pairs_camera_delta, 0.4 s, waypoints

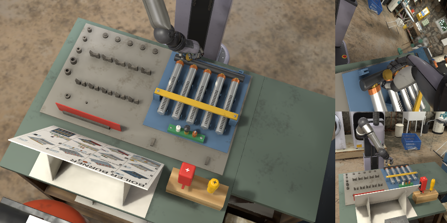R 80 -202 1461, -2 43 90, 99 -13 9, 36, tips 13 15 104, 20 63 106, 5 64 106, -9 34 55. Base. Camera 1344, 3 -39 -92

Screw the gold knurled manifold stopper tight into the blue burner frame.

position x=-2 y=+1 z=+0 rotation rx=+2.2 ry=-20.6 rz=-48.2 grip=+1 thumb thumb_x=+0 thumb_y=+0 thumb_z=+0 index index_x=+0 index_y=+0 index_z=+0 middle middle_x=+0 middle_y=+0 middle_z=+0 ring ring_x=+0 ring_y=+0 ring_z=+0 | base forward=+0 left=+0 turn_left=+0.0
